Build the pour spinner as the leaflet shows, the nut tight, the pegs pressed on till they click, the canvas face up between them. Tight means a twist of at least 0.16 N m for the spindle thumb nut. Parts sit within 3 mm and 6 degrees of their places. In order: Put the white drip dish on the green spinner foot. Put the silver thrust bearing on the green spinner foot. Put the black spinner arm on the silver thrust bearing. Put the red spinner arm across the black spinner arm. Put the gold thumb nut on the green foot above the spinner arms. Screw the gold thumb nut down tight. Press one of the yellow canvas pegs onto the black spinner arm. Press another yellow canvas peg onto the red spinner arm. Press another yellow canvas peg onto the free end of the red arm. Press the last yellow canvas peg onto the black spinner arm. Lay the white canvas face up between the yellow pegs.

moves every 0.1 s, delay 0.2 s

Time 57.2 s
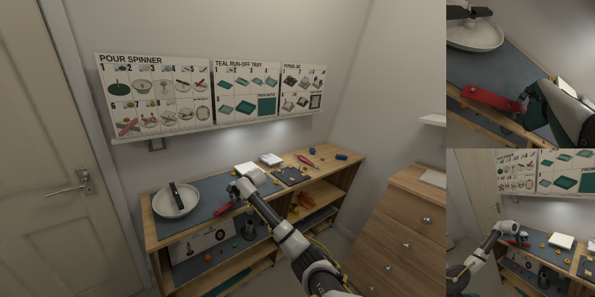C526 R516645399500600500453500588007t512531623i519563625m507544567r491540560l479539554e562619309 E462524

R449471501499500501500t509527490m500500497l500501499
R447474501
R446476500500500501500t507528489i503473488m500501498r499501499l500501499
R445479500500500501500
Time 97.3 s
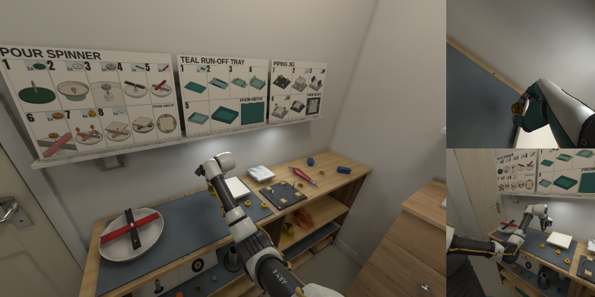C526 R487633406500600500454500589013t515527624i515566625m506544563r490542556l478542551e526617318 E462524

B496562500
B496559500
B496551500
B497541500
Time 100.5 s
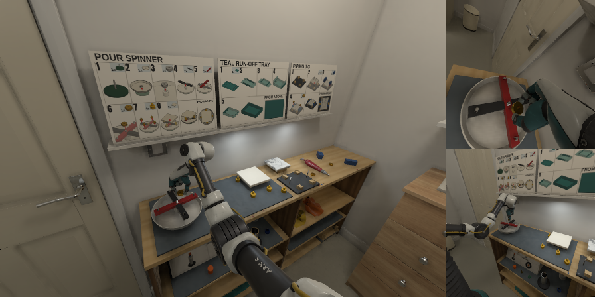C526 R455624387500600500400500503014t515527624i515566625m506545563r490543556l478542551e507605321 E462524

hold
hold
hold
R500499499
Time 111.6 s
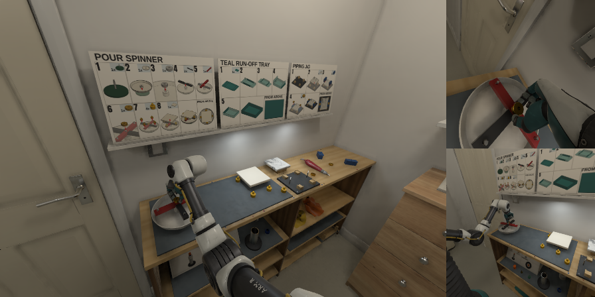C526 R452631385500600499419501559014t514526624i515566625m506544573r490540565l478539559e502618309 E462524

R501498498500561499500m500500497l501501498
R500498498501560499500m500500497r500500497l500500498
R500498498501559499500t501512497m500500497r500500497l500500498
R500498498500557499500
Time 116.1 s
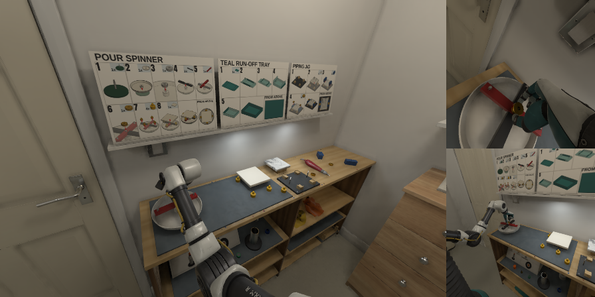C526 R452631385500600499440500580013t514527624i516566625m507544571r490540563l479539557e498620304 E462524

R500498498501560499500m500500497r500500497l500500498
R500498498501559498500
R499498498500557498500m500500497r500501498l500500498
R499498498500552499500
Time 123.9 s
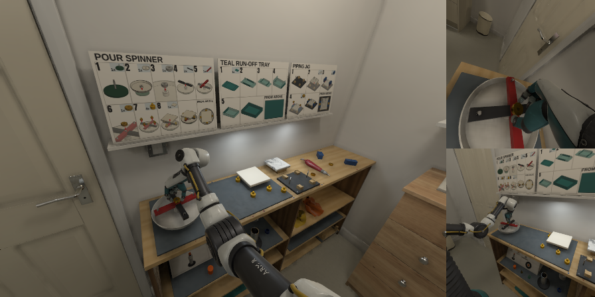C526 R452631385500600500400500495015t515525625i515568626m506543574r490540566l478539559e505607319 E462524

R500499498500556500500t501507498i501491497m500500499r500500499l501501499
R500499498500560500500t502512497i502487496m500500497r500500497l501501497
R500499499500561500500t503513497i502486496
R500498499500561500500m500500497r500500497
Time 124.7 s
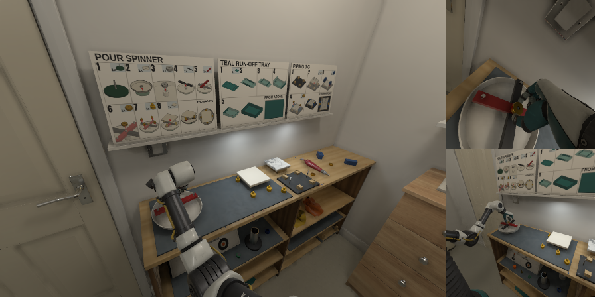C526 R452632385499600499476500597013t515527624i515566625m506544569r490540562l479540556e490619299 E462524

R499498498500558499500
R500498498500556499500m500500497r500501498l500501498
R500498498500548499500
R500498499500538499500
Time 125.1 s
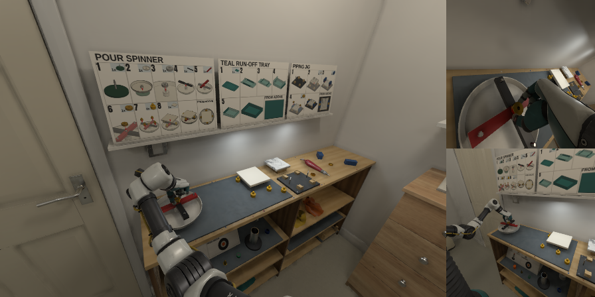C526 R452632385499600499543501590013t514527624i515566625m506544566r490540559l479541553e483611299 E462524

R500498499500523499500t503513497m500501498r499501499l500501498
hold
R500498498500503500500
Rr500501499
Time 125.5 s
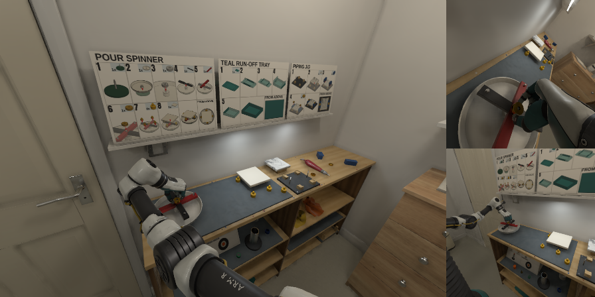C526 R452632385500600500582500557013t514527624i515566625m506544564r490541557l478542552e478597306 E462524

hold
R500498499500497500500t502508498i501492498
R500498499501491499500t500501500i500499500
R500498499501482499500t500498500i500502500r500499501
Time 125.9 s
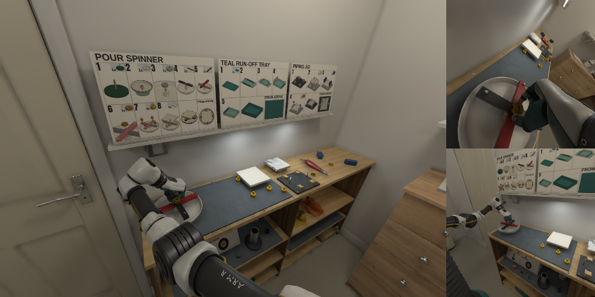C526 R452632385500600500584500555013t515527624i515566625m506545563r490542556l478542550e477596306 E462524

R499498499500469500500t500497500i500504500
R500499499500458500500
R500499499500449500500
R501498498501445500500t500499500m500499504r500500502l500498503
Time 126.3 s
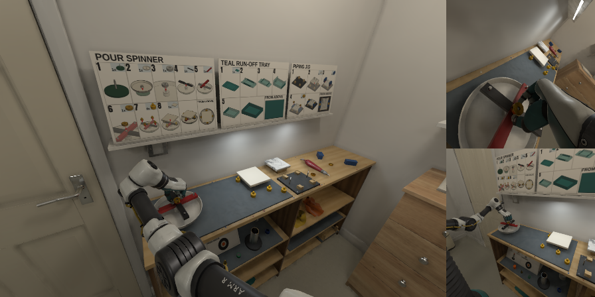C526 R452632385500600500570500572017t515525624i515568625m506545563r490541557l478542550e479603303 E462524

R500497499500443500500m500499506r500501504
R500498499500442500500m500500506r500499505l501498506
R500498499500442500500m500500506l501499503
R499498499501442500500m500500505r500500502
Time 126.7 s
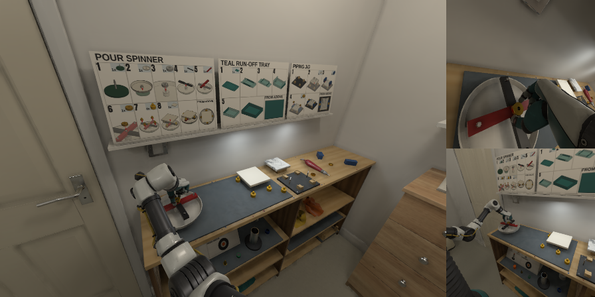C526 R452632385500600500506500600019t515523624i515570625m506544566r490541559l478541553e487617298 E462524

R499498498500442500500m500499504r500500502l500500502
R499498498500442500500m500500502r500500502l500500503
R500498498499442500500m500500502r500499503l500500502
R500498498499443500500r500500502l500500502
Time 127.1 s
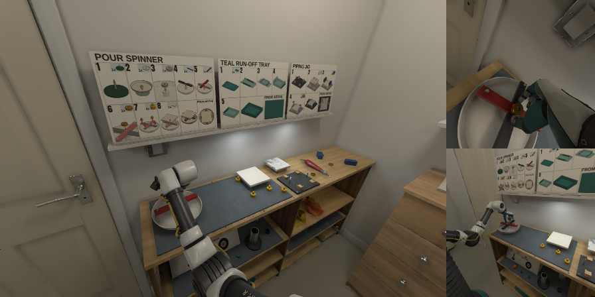C526 R452632385501600500435500576019t515523624i515571625m506543573r490541563l479540556e499620304 E462524

R500497499499451501500r500500502
R500497499499463501500
R500498498499479501500
hold
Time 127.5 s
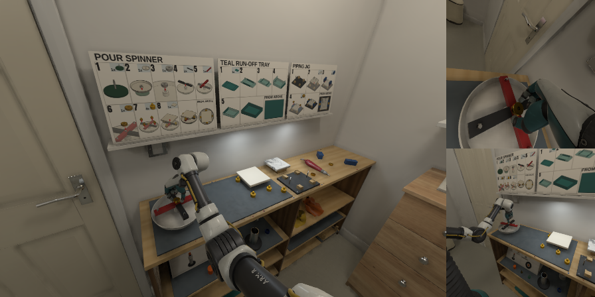C526 R451632385501600501400501507019t515523624i515571625m506543574r490540566l478540559e505608318 E462524

R500498498500498500500l501499500
hold
hold
R500499498499503500500t500505500i500495500
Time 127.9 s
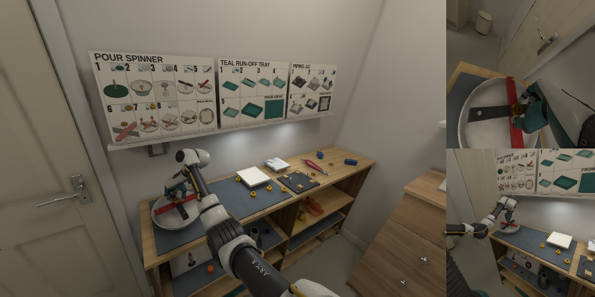C526 R451632385500600500400500494019t515523624i515571625m506543574r490540566l478539559e505606319 E462524

R501499498499508500500
R501499498500526500500t500505500i500495500
R500498498500544499500t501501500i500499500
R500499497500556500500t502505499i501494499m500500499r500500499
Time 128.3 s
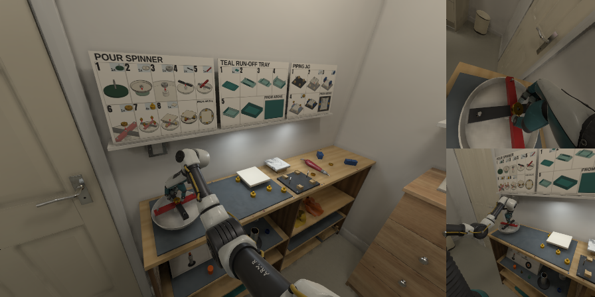C526 R452632385500600500400500498015t514525625i515568625m506543574r490540566l479539559e505607319 E462524

R499498498500560500500t502510497i501489497m500500497r500500497l500500498
R500499499501560500500t502513496i502486496l501500497
R500498499501560499500t502512497m500500497r500500497
R500498499501561499500t502513497m500500497r500500497l501501497
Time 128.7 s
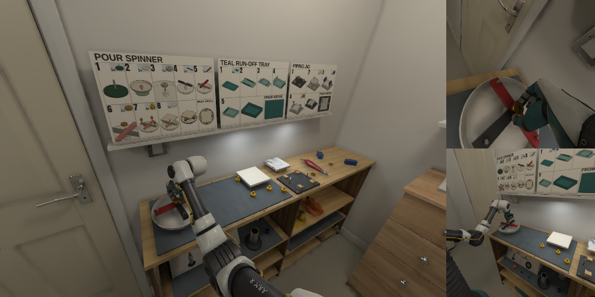C526 R452632385500600499419500559013t514527624i515567626m506543573r490540565l479539559e502618308 E462524

R500498499500561499500m500500497r500500497
R500498498500560499500m500500497r500500497l500500498
R500498498500560498500m500500497r500500497l500500498
R500498498501559498500
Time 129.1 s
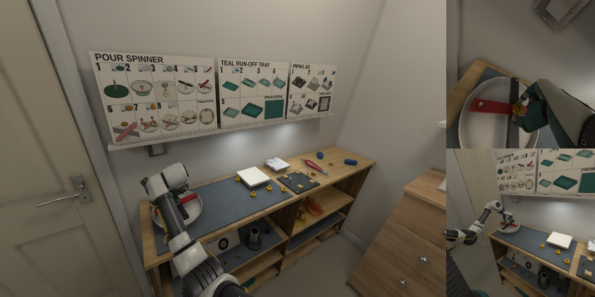C526 R452632385499600499495501600013t514527624i516566625m507543569r490540561l479540555e488617298 E462524

R500498498501556498500m500500497r500501497l500501498
R500498498501547499500
R500497499500538500500
R500497498500523500500m500501498r499501499l500501499
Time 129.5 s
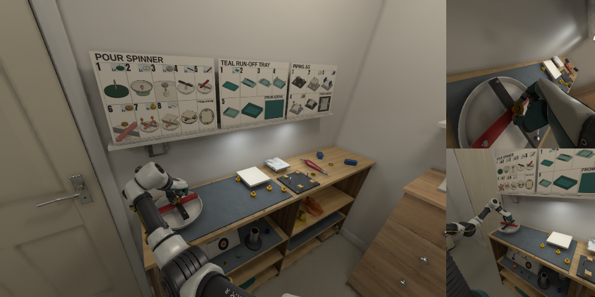C526 R452632385500600500559500581012t514527624i516566625m507543566r491540558l479540553e481607301 E462524

hold
R500498498
R500498498500500500500t503513497m500501499r500502499l500501499
hold
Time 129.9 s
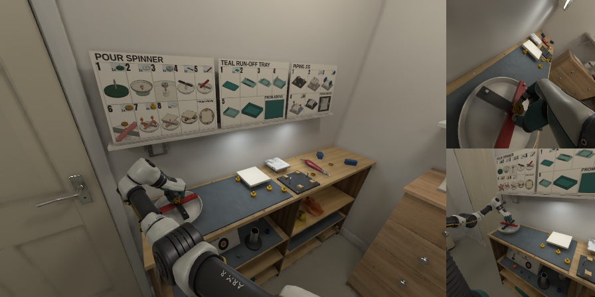C526 R452632385500600500583500555013t514527624i516566625m507544563r490541557l478541552e477596306 E462524

R500498499500498500500t502508498i501492498r500501500
R500497499500492500500t500501500i500499500m500499500r500499500l500499501
R500497499500482500500t499498500i500502500
R500498499500467501500t499497500i500503500r500499500
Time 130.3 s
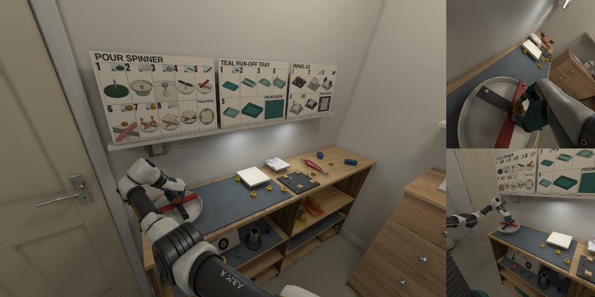C526 R452632385500600500583500556014t515527624i516566625m507545563r490543556l478542551e477596306 E462524

R500498499500456501500
R501499498501448500500
R501498498501445500500t500499500i500501500m500500503r500499502l501500501
R500499498501443500500t501499500m500499506r500499504l501499504
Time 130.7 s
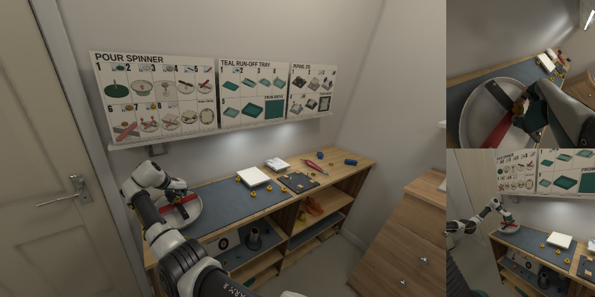C526 R452632385499600499556501583018t514524624i516569625m507544563r490542556l478541552e481607301 E462524

R499498499501442500500m500499508l500499503
R499498499500442500500m500500506r500499506l500499506
R500498499500441500500i499501500m500501505
R500498499500441500500m500501504r500500504
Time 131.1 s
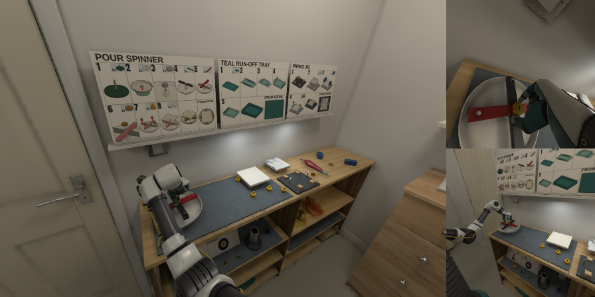C526 R452632385500600500486500599018t515523624i516570625m507543568r490541560l478540555e490619298 E462524

R500498498500442500500m500500502r500500502
R499497499500442501500m500500501r500500502l501500501
R499497498499444501500
R500498498499453501500
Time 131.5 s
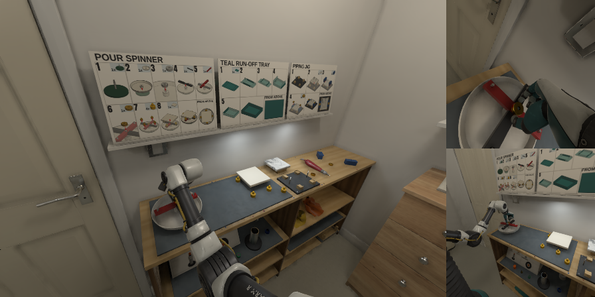C526 R452632385501600501420500561019t515523624i515571625m507544574r490540565l478539559e502618308 E462524

R500498498499465501500
R501498498499479500500
hold
hold
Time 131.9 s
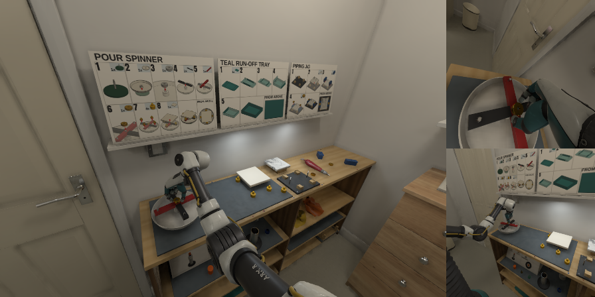C526 R451632385500600501400500502019t515523624i515571625m507544574r490540566l479539560e505608318 E462524

hold
R500498499500503500500t500505500i500495500
R499499499500508500500
R499499499500526500500i500495500
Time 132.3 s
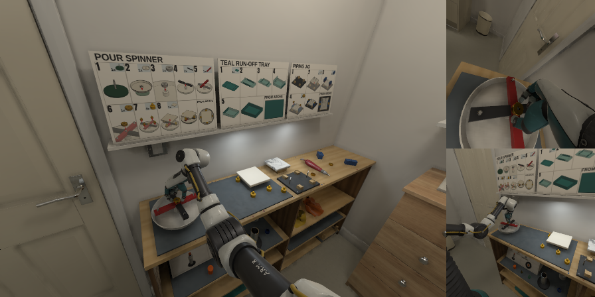C526 R452631385500600500400500494019t515523624i515571625m507544574r490540566l479539560e505606319 E462524

R499499498500544500500t501500500i500499500
R500499497500556500500t501505499i501495499r500500499
R500499497500559500500t502510498i501490498m500500497r500500497l500500497
R500498499500561500500t502514497i502487497
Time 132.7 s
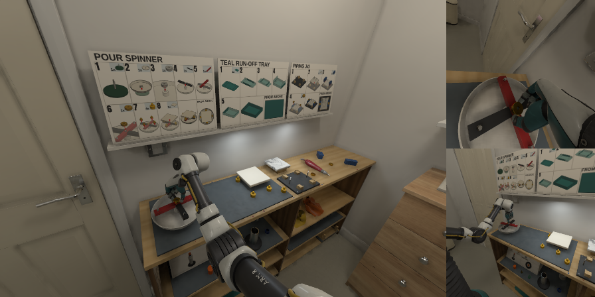C526 R451632385500600499406500533015t514525625i515567626m507544574r490540566l479539560e505613315 E462524

R500498499501561499500t502512497m500500497r500500497
R500498499501560499500t502514497i502487496m500500497r500500497l501500498
R500498498501560499500m500500497r500500497l501501498
R500498498500560499500m500500497r500500497l501501498
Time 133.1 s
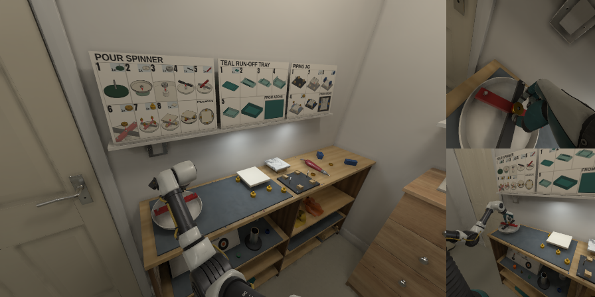C526 R452632385499600499458500591013t515527624i516566626m507544570r490540563l479539557e497620302 E462524

R500498498500560499500m500500497r500500497l500500498
R499498499500558499500
R500498498500556499500m500500497r500501498l500500498
R500498498500548499500
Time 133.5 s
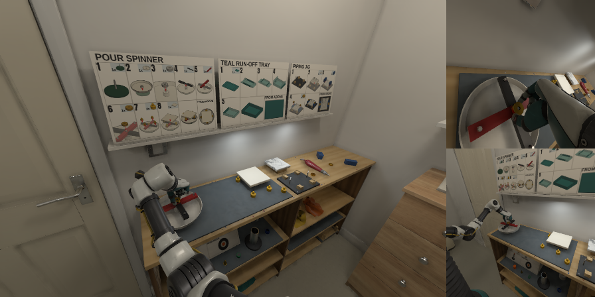C526 R452632385499600499543501590013t514527624i516566625m507544566r491540559l479540554e483611299 E462524

R500498498500537499500
R500498498500523499500t503513497m500501498r499501499l500501499
Rt503509498i501490498
R500498498500503500500t503506499i500494499r499501499l500501499
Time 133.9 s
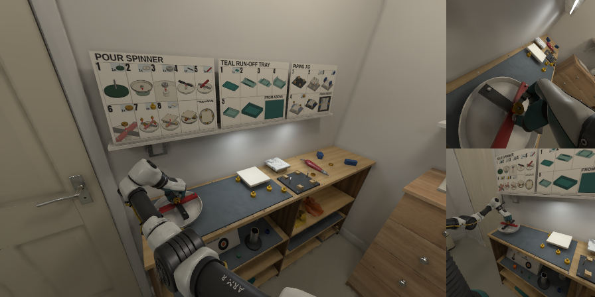C526 R452632385500600500581500559013t514527624i515566625m507544564r491541558l479540552e478599304 E462524

Rm500500501r500501500
R500498499m500500502l500500501
Rr500501501
R500498499500497500500t501504499i501496499r500500501
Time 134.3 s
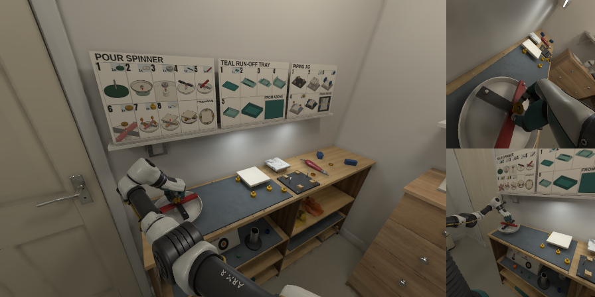C526 R452632385500600500584500555014t516527625i515567626m507545564r490542557l478541552e477595306 E462524

R500498499501491500500t500501500i500499500m500500499r500500499l500500499
R500498499501482500500t500498500i500502500
R500498499501469500500t500496500i500504500r500500499
R500498499500458500500t500496500i500504500
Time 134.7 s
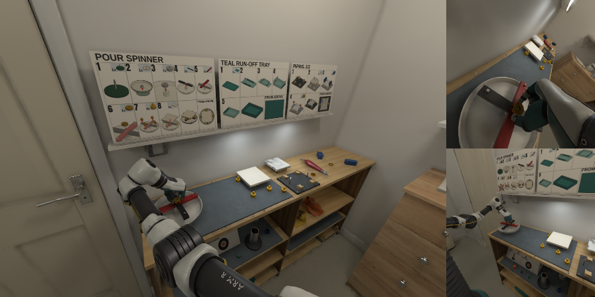C526 R452632385500600500579500561015t516526625i515567626m507545564r490542557l478541552e478597305 E462524

R501499498500449500500
R501498498500445500500t500499500m500499505r500498503l500500501
R500498499501443500500m500499507r500499506l501498505
R499498499501442500500i500499500m499499507l501498505
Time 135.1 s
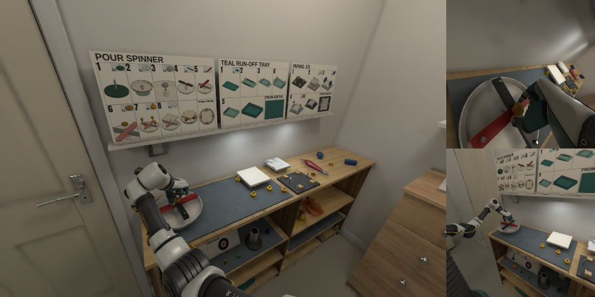C526 R452632385500600499534501594021t516522625i515571626m507545563r490542557l478541552e483611299 E462524

R500499499501442500500m499500506r500500503l500499503
R500498499500442500500m500500502r500500502l500500502
R499498499500441500500t499501500m500500502r500500502
R499498498500441500500m500500502r500500502l501500502
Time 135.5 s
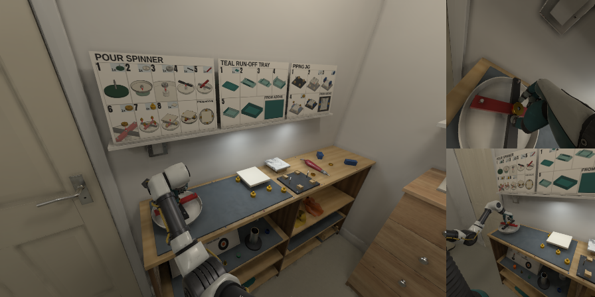C526 R452632385500600500460500591020t516522625i515571626m506543572r490540563l478539556e493620300 E462524

R500498498500442500500r500500502
R500497498499443500500r500500502l500500502
R500497498499452501500
R500497498499463501500l500500501
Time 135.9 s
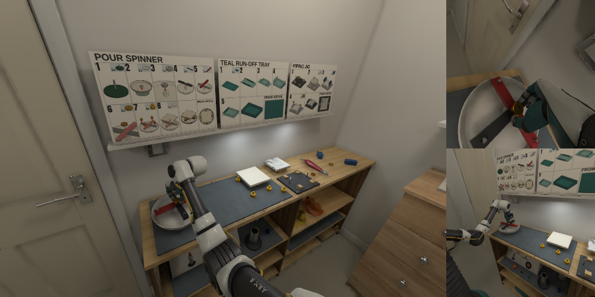C526 R451632385501600501407500537019t515523625i515571626m506543574r490540565l479539558e503617310 E462524

R500498498499478501500
hold
hold
hold
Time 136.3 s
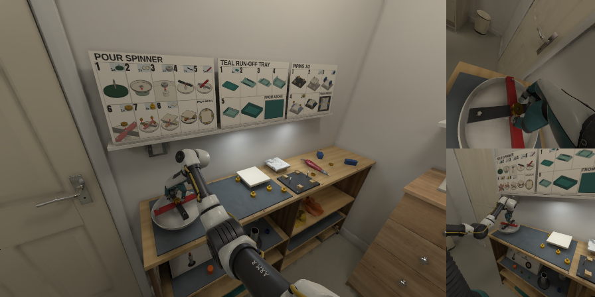C526 R451632385500600500400500494019t515523625i515571626m506543574r490540566l478539559e505607319 E462524

R501498499500503499500t500506500i500493500
R501498499500508499500
R500499499500525499500t500506500i500493500
R500499498500544499500t501503499i501495499
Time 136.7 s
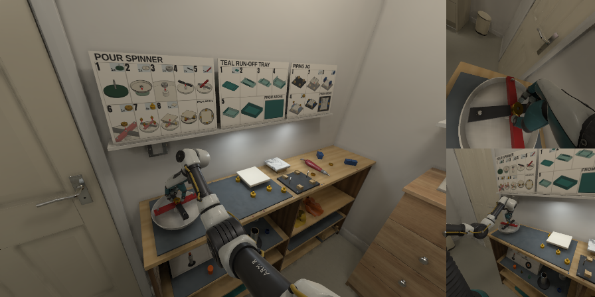C526 R452632385500600500400500496015t515525625i515568626m506543574r490540566l478539559e505606319 E462524

R500499498500556500500t501508498i501491497m500501499r500500498l501500499
R500499497501560500500t503513497i502486496m500500497r500500497l501500497
R500499498501561500500t503514496i502485495
R499498498501560500500t504514496i502486496m500500497r500500497
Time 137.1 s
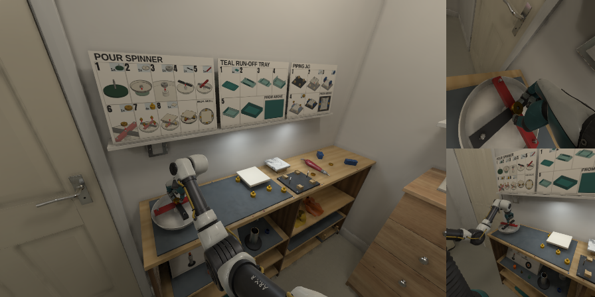C526 R452632385500600499414501550013t513527625i515566626m506544573r490540565l479539559e504615312 E462524

R499498498501560499500m500500497r500500497l500500498
R499498498501560499500m500500497l500500498
R499498498500560499500m500500497r500500497l500501498
R499498498500560499500m500500497l501501498
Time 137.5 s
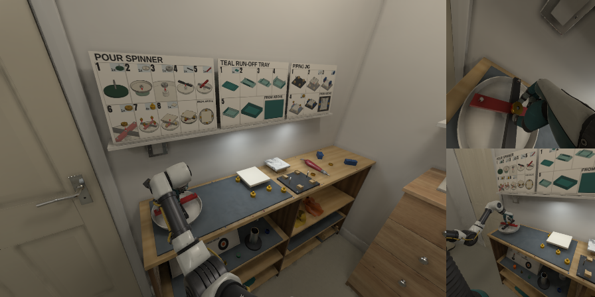C526 R452632385500600500475500597012t513527624i515565625m506544570r490540562l479540556e494620300 E462524

R498498498501558499500m500500497r500501497l500501498
R498498499501556499500
R498498499501548499500m500500497r500501498l500500498
R499497499500538499500
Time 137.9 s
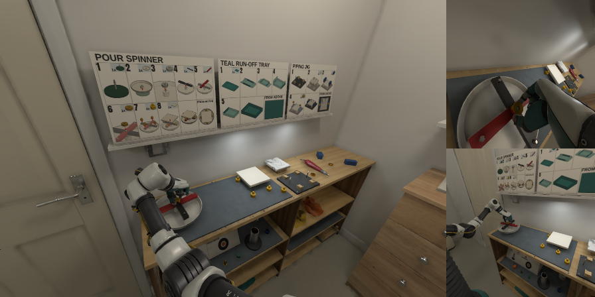C526 R452632385500600500558500581012t513527624i515565625m507544566r490541558l479541553e481607301 E462524

R500497499500523500500t506514497m500501498r499501498l500501498
R500497499500511500500
hold
hold
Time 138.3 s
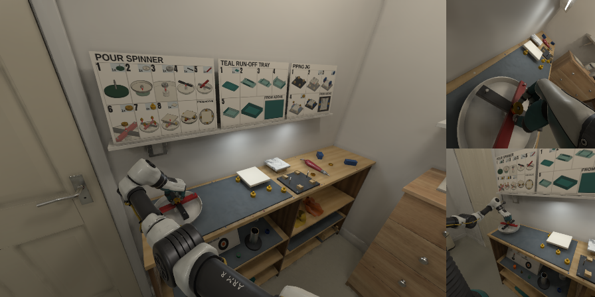C526 R452632385500600500583500556013t512527624i515565625m507544563r490542556l478541551e477597306 E462524

hold
R500498499
hold
hold
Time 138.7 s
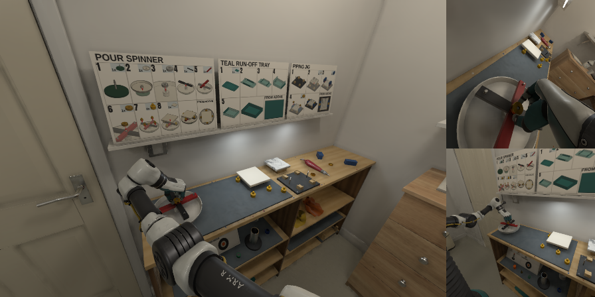C526 R452632385501600500584500555013t513527624i515565625m507544563r490542556l478542551e477596306 E462524

hold
R499498500500493500500t504510498i501491498r500501500
R499497500500485500500t501503500i500497500r500501500
R499498500500471500500t500499500i500501500r500499500
